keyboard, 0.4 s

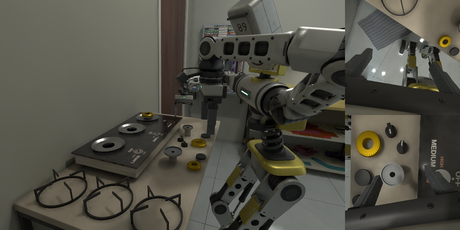R 72 379 1134, -5 89 -44, -100 -1 10, 82. L 107 201 534, 0 100 0, 2 0 100, 110. Base. Camera 517, 1 32 95, 100 -2 0

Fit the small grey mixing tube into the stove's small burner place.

R> d29 f43 s10 k1 q3
